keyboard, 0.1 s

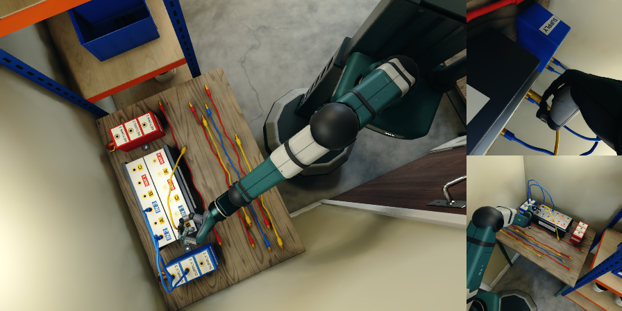R -187 895 -125, -98 20 1, -1 0 -100, 0, tips 17 38 106, 19 53 109, 7 44 63. Base. Camera 1032, -1 99 12, 100 1 0

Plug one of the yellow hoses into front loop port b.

> f3
